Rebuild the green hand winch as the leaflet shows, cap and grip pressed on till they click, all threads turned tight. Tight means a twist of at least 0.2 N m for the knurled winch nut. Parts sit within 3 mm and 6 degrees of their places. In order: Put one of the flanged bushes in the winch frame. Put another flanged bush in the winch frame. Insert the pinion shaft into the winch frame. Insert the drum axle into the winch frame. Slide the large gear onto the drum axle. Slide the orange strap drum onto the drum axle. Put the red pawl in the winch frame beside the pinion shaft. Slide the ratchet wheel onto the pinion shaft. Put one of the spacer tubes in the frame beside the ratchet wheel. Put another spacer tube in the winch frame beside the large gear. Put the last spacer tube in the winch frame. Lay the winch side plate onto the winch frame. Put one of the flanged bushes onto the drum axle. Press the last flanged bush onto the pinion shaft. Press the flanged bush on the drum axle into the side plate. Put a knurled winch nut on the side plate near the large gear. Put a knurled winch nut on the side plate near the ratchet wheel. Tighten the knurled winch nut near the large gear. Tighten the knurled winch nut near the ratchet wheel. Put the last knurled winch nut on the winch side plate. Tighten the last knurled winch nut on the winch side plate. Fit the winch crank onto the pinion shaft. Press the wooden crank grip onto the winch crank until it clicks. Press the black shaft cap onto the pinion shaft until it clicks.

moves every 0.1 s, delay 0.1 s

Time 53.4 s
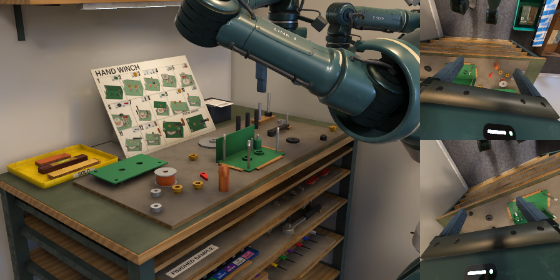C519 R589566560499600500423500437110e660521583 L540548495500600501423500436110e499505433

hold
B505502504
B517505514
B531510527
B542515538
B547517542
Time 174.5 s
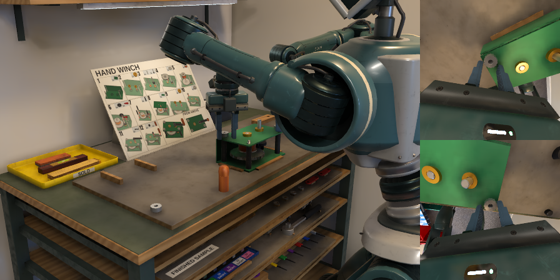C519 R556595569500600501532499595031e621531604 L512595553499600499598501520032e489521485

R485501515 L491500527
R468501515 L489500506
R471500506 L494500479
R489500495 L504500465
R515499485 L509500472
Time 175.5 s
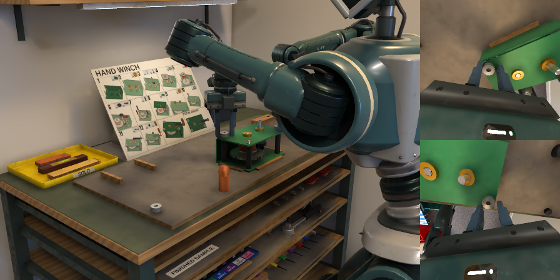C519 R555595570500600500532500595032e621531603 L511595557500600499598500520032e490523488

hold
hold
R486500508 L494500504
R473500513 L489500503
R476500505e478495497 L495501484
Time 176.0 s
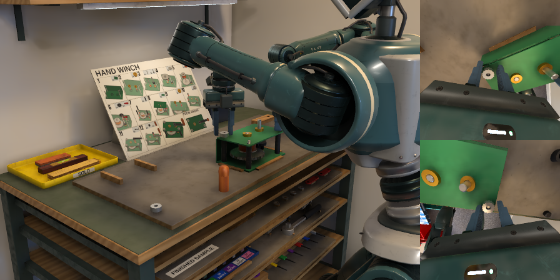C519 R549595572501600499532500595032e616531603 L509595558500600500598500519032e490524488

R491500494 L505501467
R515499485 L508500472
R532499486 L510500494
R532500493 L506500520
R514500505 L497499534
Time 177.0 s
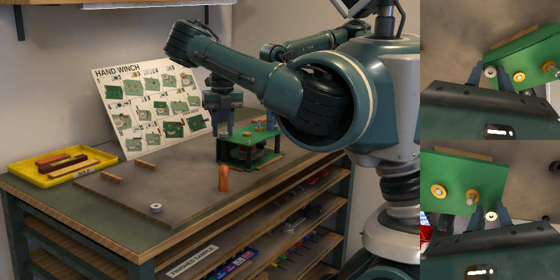C519 R547595572501600500532500595031e614530603 L511595552501600500598499520032e487521483

R533499486 L510499493
R531500493e525500501 L505499520
R512500505e514499500 L496499534
R485500514e491499499 L490500528
R467501515e473497498 L489501507
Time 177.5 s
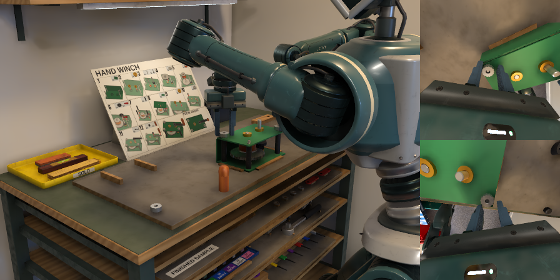C519 R554595571501600500531500595033e620530603 L511595559500600499598500520031e491524489

R470500506e475498498 L494500480
R486500496 L503501467
R507500492 L503501479
R517499495 L501500503
R514500499 L501500512
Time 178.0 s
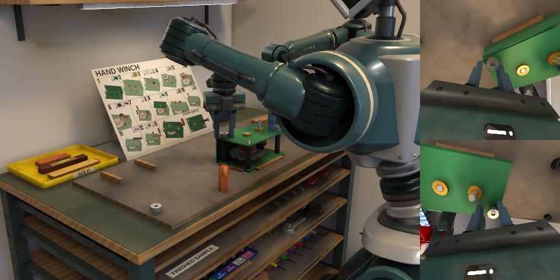C519 R550595571500600501532499595031e616530603 L511595553500600500598500520032e488522484

R507500500
hold
R500500500500500500469 L499500499500500500469
L500500500
hold
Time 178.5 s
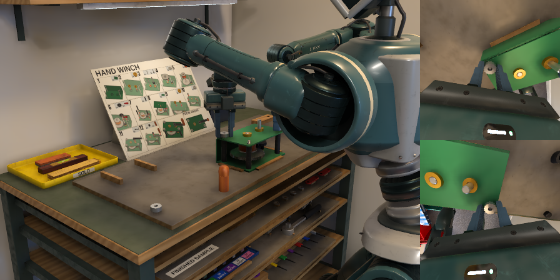C519 R552595571500600500532500595026e618530603 L511595555500600499598500519026e489522485

hold
R500500500500502500500 L500500500500501500500
R500500500500508500500 L499500500500508500500
R500500500500515500500 L499500500500516500500
R500500500500519500500 L500500500500519500500
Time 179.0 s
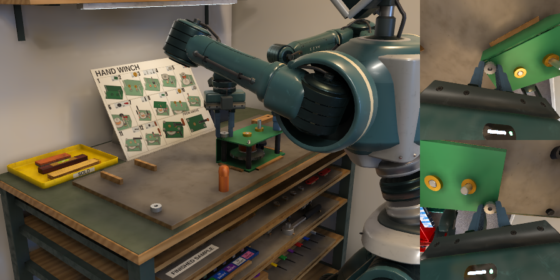C519 R552595571500600500543500591025e618530603 L511595555500600500600500508026e488523485

R499500500500519500500 L500500500500518500500
R499500500500513500500 L500500500500512500500
hold
hold
R500500500500501500510 L500500500500501500510
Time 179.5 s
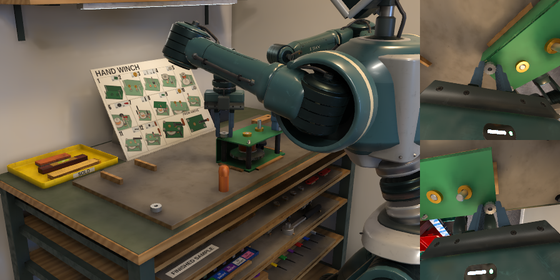C519 R552595571500600500558500582025e618530603 L511595555500600500600500491025e488524485

R500500500500501500509 L500500500500501500509
hold
L500500500
R500498500 L500498500
R500485502 L499485499
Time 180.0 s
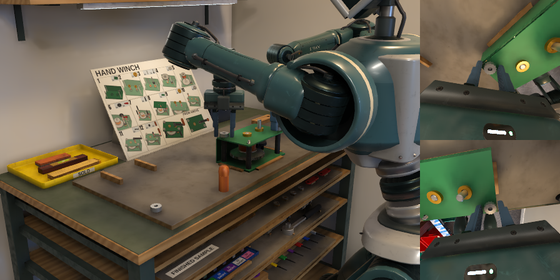C519 R552594571500600500559500581034e618530603 L511595555500600499599500490034e488524485

R500474505500498500500 L497474495500502500500
R500482514500487500500e508493499 L490481480500512500500
R501497525500475500507e510501500 L481496465500522500508
R500508531500470500500e512508502 L476506456500528499500
R501514534500469500500e510511502 L475511453500530499500
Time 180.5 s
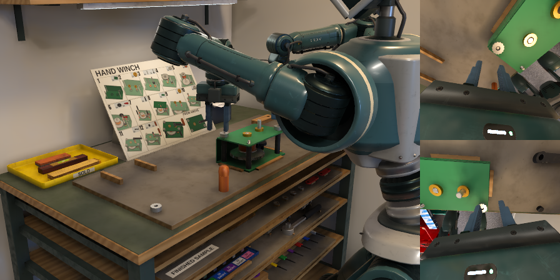C519 R552589581500600500531500595041e623529603 L503588541500600500592500462042e480521471

R501515534500468500500 L475513453500530500500
R501514534500468500500 L475514453499530500500e486506453
R501514534500468501500 L475514452499530500500
R501515534500468501500 L475512452499530500500
R501514534500468500500 L475513452499530500500
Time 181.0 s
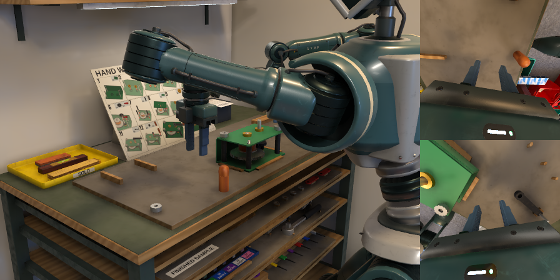C519 R553597600500600500471500596041e627535604 L489596515500600500556500417042e472526443

R500514535500469500500 L474513452499530500500
R501514534500468501500 L474513452499530499500
R501514532500470501500e499503500 L475513453500530499500
R501514523501479500500e497502500 L475513453500530500500e512511452
R500513512501488500500 L476513455499529500500
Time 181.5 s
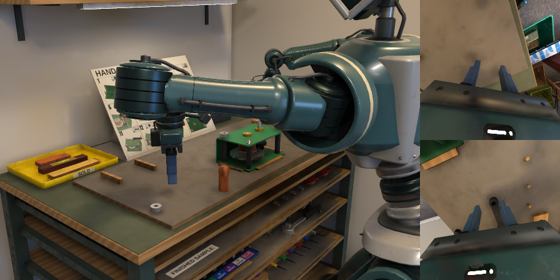C519 R553605617499600500426500568041e626538604 L474603488500600501503501400042e475534414

R500508504 L483513468499521500500
R500503501500499500500 L491514483499511500500
L497508494500505500500
L499502499
hold
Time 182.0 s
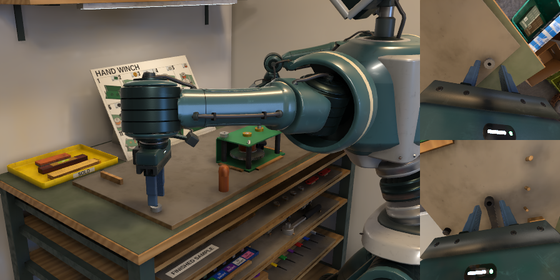C519 R553607618499600500423500564041e626539604 L469608479500600500481500402042e478537406

hold
L499507501499499500500
L498513501
L499514501
L500511501
L500507500
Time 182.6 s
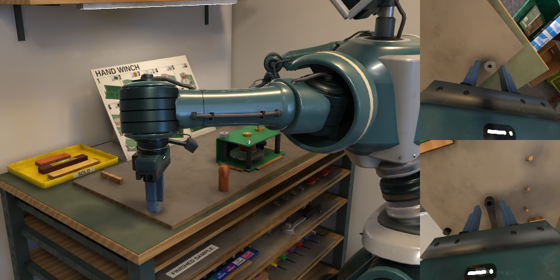C519 R553607618499600500423500564041e626539604 L469613480500600499482499402042e477539408

L500504500500500500460
L500502500500500500460
L500500500500500500460
hold
hold
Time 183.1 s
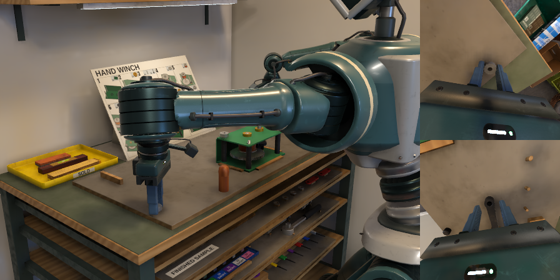C519 R553607618499600500423500564041e626539604 L469615480500600499482499402026e477539408

L500500500
L501498501
L507490507
L514481516
R500500500 L525477527
L534477536e490482535
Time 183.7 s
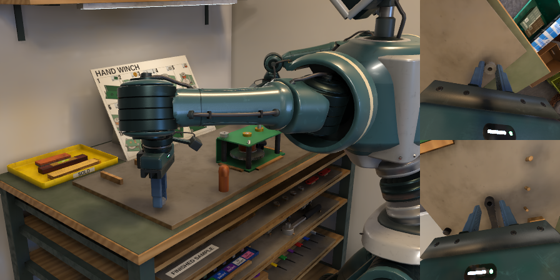C519 R553607618499600500423500564041e626539604 L473609484500600499482499402026e475536413

L537477540
L538478540
L539480541501500500500
L538482541
L539484542e503485553
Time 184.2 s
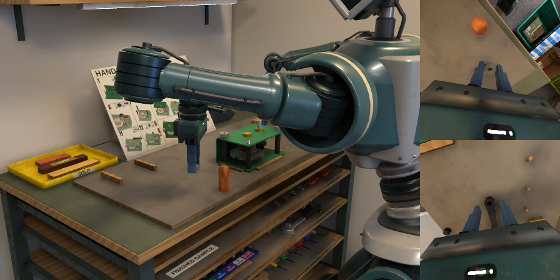C519 R553607618499600500423500564041e626539604 L495597506499600499482499402026e472527439

L539487542e508484555
L540489543
L540491543
L540492542
L538494541
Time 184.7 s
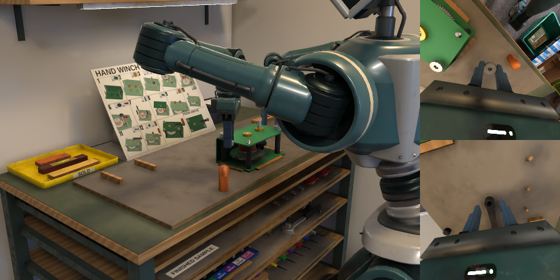C519 R553607618499600500423500564041e626539604 L517591530500600499482499402026e480522470

L528500529
L516506516
L506505507
hold
hold
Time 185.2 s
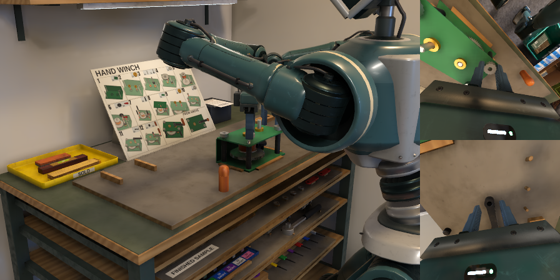C519 R553607618499600500423500564041e626539604 L528591541500600499482499402026e485523481

hold
L498501499
L497503498
L497503498
L499502499
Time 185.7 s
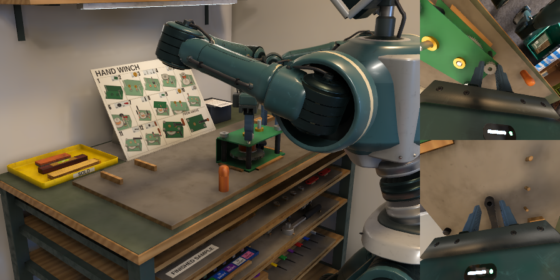C519 R553607618499600500423500564041e626539604 L527592540500600500482500402026e485523480

L500503500
L500504500
L500504500
L500503499
L499502500
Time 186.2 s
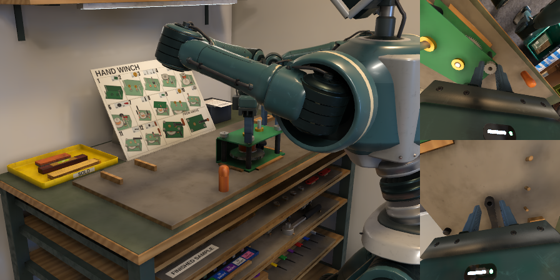C519 R553607618499600500423500564041e626539604 L527594540500600500482500402025e484524480

hold
hold
L500501499500522500500e500500500
L500501499500545500500
L500501499499553500500
L499501499499551500510
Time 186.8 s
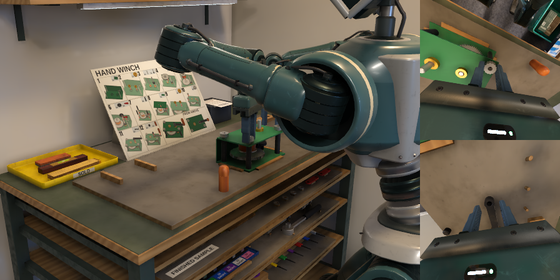C519 R553607618499600500423500564041e626539604 L527594540500600500435500424025e484526480

L499501499500532500506
L499501499500511500500
hold
L502500499500499500500
L510501495500492500500
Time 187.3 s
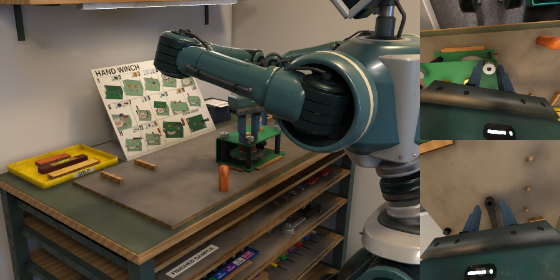C519 R553607618499600500423500564041e626539604 L527594540500600500416500445031e483527480

L514502493500485500500
L497502508500482500500e504497505
L479501522500481500500
L476500514500481500500
L487500495500481500500
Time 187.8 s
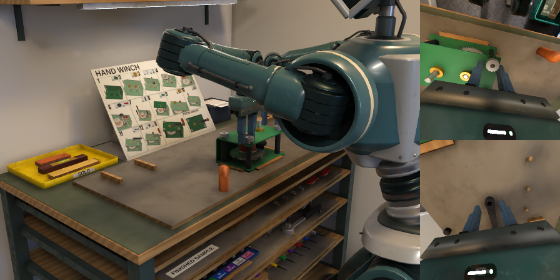C519 R553607618499600500423500564041e626539604 L524595543500600499438500421031e484527481

L511500482501481500500
L530500481501482500500
L528500491499485500500
L511499506499487500500
L485500515499492500500
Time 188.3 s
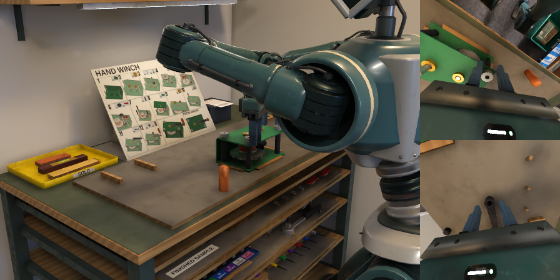C519 R553607618499600500423500564041e626539604 L532595539500600500467500406031e486525482

L467501514e496501494
L471500505e493501489
L489499493501501500500e493499488
L516499486
L533499487
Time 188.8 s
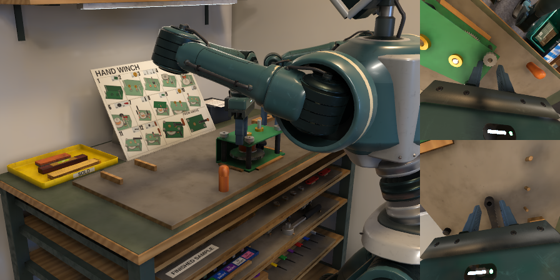C519 R553607618499600500423500564041e626539604 L524595540500600501469501405033e483524479

L531500494
L512500505
L485500514
L467501514
L470500506
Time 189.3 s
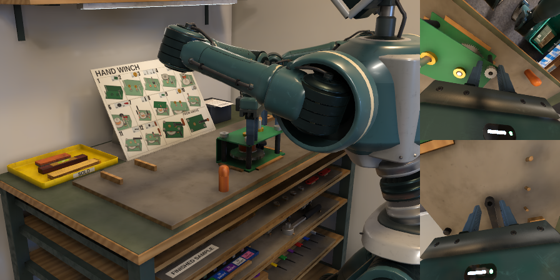C519 R553607618499600500423499564041e626539604 L525595542500600499469499405032e484525481

L489500494
L516500485
L533499486e507491507
L530499494
L511499505
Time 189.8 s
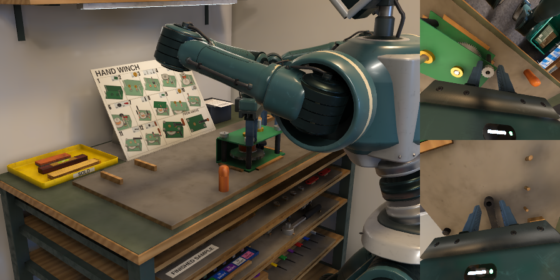C519 R553607618499600500423500564041e626539604 L532595538500600500469500405031e485523481

L485500514
L467501514
L471500506
L489500493
L515500485
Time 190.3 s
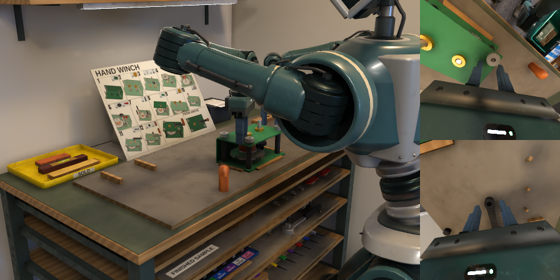C519 R553607618499600500423500564041e626539604 L522595541500600500468500405031e483525478

L533499487
L532499494
L512499505
L484500514
L466501514
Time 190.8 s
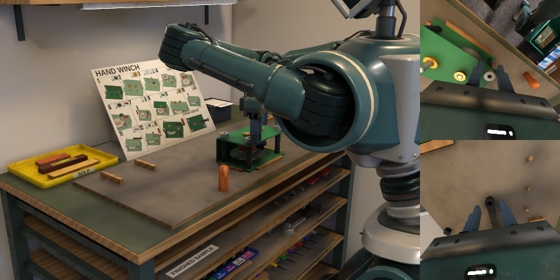C519 R553607618499600500423499564041e626539604 L530595540500600499468499405033e485525482

L471500506
L490500493e494496488
L515500485
L533499487
L531500494
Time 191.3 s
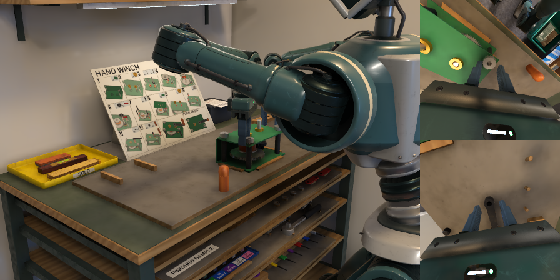C519 R553607618499600500423500564041e626539604 L529595539500600501469501405032e484524480

L511500505
L485500514
L467500514
L471500506
L489500494
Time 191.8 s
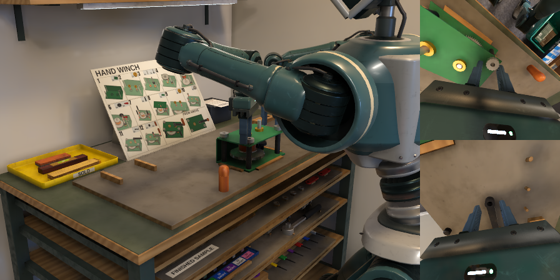C519 R553607618499600500423500564041e626539604 L523595542500600500469500405031e484526480

L515500485
L533499486e507492507
L531499494
L512499505
L485500514
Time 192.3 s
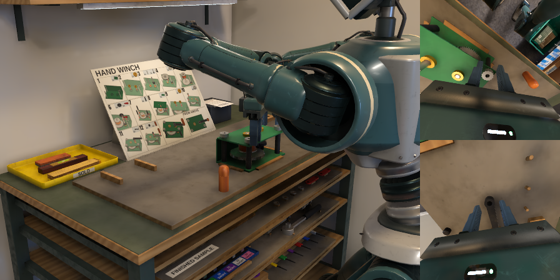C519 R553607618499600500423499564041e626539604 L532594539500600500469500405031e486524482

L466501514
L470500506
L489500494
L512500488
L527500490
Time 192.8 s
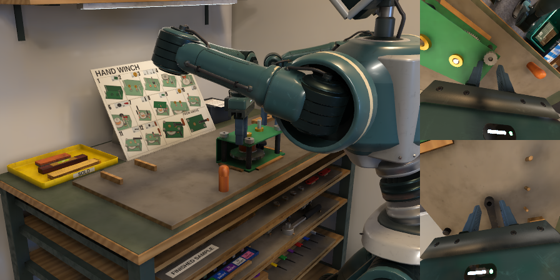C519 R553607618499600500423500564041e626539604 L524595540500600501469501405033e483525478

L524500492
hold
hold
hold
L505499502
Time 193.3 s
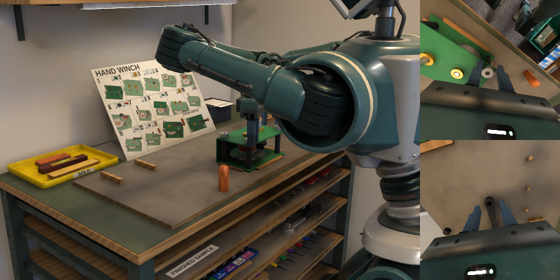C519 R553607618499600500423500564041e626539604 L530595538500600500468500405032e484525480

L507500507
L488500512
L468500512e495503494
L470500506e493499489
L489500494
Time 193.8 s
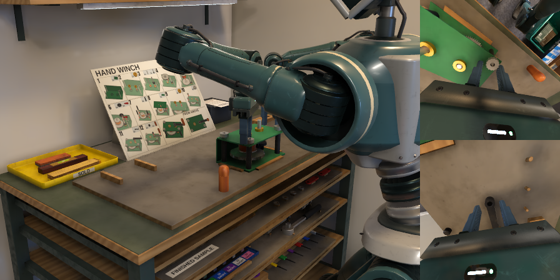C519 R553607618499600500423500564041e626539604 L523595542500600500469500405031e484525480

L515499486
L532499487
L531499494
L511499505
L485500514
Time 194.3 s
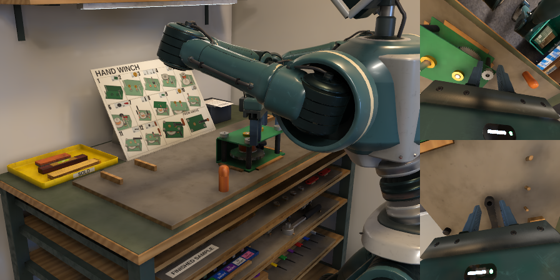C519 R553607618499600500423500564041e626539604 L532594539500600500468500405031e486524482

L467501514
L471500506
L488500494
L515500486
L533500487
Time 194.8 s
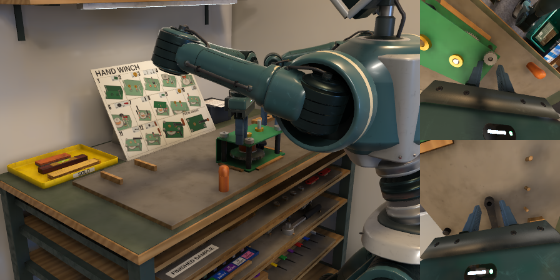C519 R553607618499600500423500564041e626539604 L524595540499600501469501405033e483525478

L534500494
L514499504e508497511
L484500513
L467501514
L480500507
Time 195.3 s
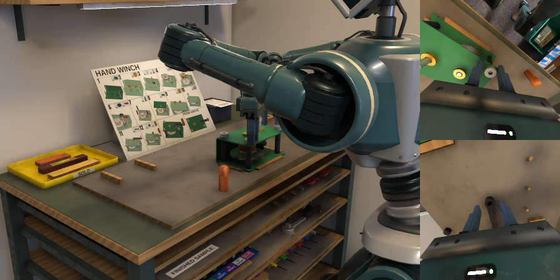C519 R553607618499600500423499564041e626539604 L526595541500600499469499405032e485525481

L503500496501500500468
L510500493
hold
hold
L503500498500502500500
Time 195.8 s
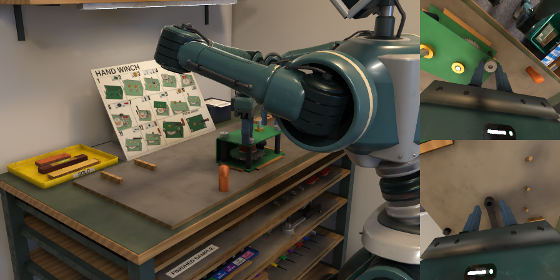C519 R553607618499600500423500564041e626539604 L526595541500600500469500405025e484525480

L503500498500509500500
L503500498499516499500
L502500498499519499500
L502500498499519500500
L501500498499513500500
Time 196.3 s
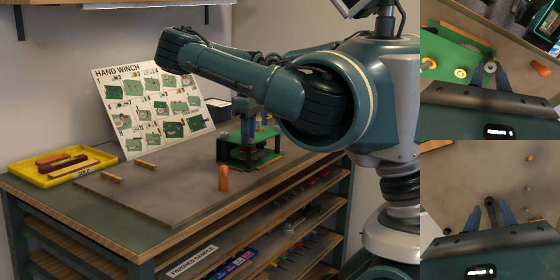C519 R553607618499600500423500564041e626539604 L527595541500600500447500415026e484526480

hold
hold
R501505499
R502510499499499500500 L501500499500502500500
R501511500
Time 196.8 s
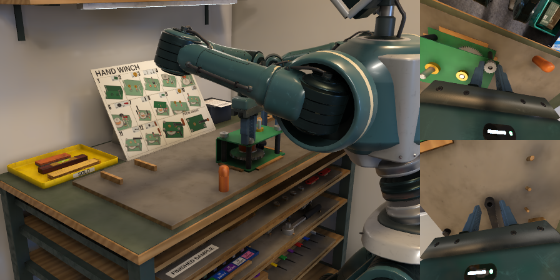C519 R553609618499600499423500564041e626540604 L527595540500600500443500418026e484526480

R500510500
R500510500
R501509500
R500507500
R500504500500501500460 L500500498499501500510
